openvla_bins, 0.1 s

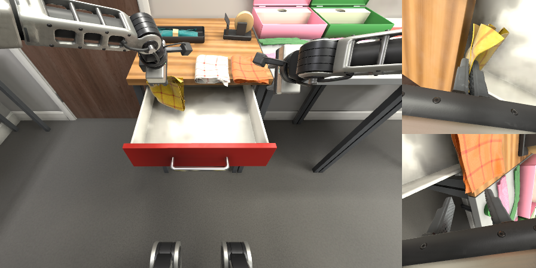R 215 -173 538, -1 -17 99, -1 -99 -17, 51. L -120 -178 582, 0 16 99, 0 99 -16, 4. Base. Head 0 52. Camera 1172, 0 -62 -79

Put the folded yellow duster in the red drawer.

128 128 128 128 128 128 117 128 132 128 128 128 128 0 128 128 128 128 128
